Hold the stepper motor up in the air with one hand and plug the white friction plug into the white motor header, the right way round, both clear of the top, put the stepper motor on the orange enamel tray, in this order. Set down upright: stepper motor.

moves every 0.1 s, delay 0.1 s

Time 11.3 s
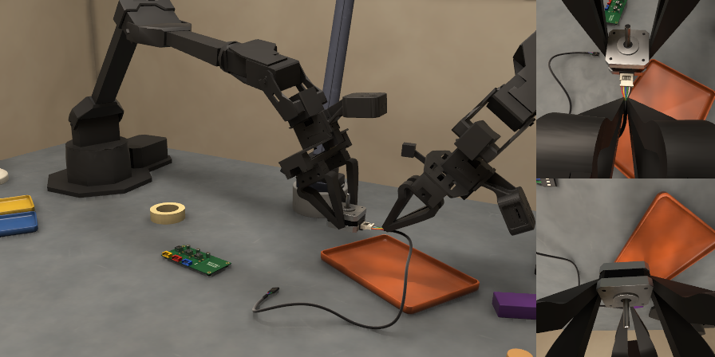C518 R531577432541588475546504589041 L543577427445580524543502590003

R541475517495495492500 L488485513501502505500
R539474516 L488485514
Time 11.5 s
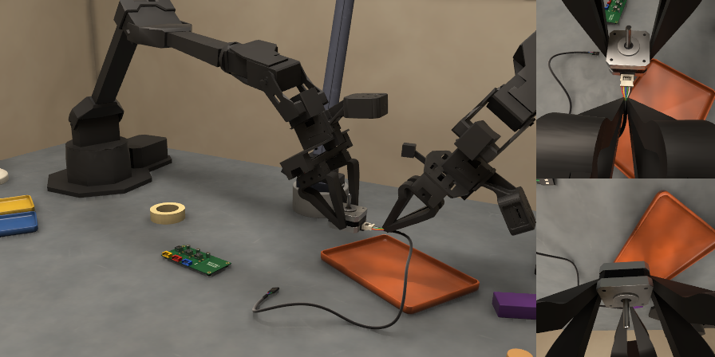C518 R532577432541588475546504589041 L543577427445580524543502590003

R536473515 L488485514501503505500
R535473515
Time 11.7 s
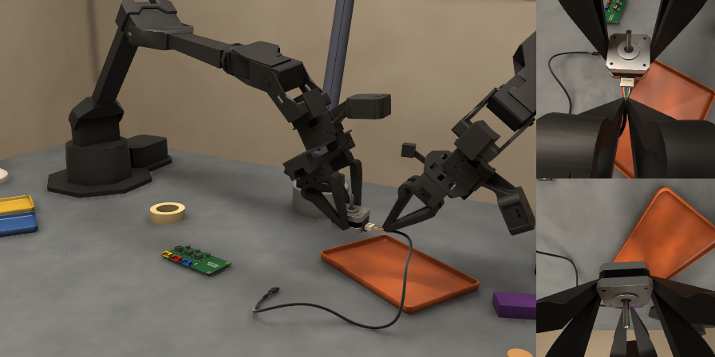C518 R532577432541588475546504589041 L543577427445580524542502591003

R503483498497500497500 L497495499500500502500
hold
